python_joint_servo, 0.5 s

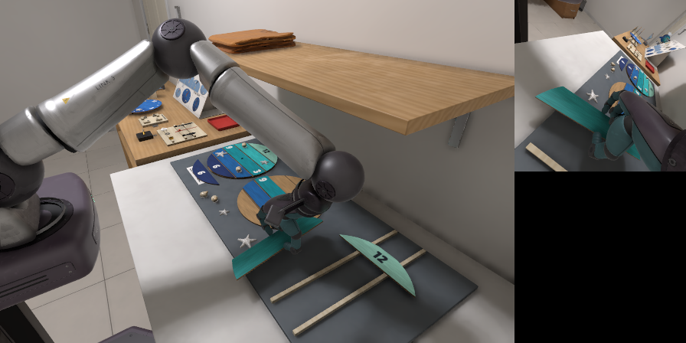R joints -1 66 -56 83 -113 -99 13, 470 -175 50, -1 0 -100, -15 99 0, 25, tips 17 20 107, 17 73 108, 6 45 63, -10 43 56, -22 42 51. Torso joints 639. Base. Camera 224 -547 492, 41 75 -52, 86 -50 -4
arm.servo_j([-0.013, 1.153, -0.986, 1.448, -1.971, -1.730, 0.226])
arm.gripper.move(0.025)
arm.move_thumb(0.017, 0.020, 0.107)
arm.move_index(0.017, 0.073, 0.108)
arm.move_middle(0.006, 0.045, 0.063)
arm.move_ring(-0.010, 0.043, 0.056)
arm.move_little(-0.022, 0.042, 0.051)
torso.move(0.639)
base.move(0.000, 0.000, 0.000)

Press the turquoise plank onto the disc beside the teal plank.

arm.servo_j([-0.228, 1.039, -1.005, 1.758, -1.482, -1.325, 0.908])
arm.gripper.move(0.009)
arm.move_thumb(0.017, 0.025, 0.106)
arm.move_index(0.018, 0.068, 0.106)
arm.move_middle(0.006, 0.045, 0.064)
arm.move_little(-0.021, 0.041, 0.052)
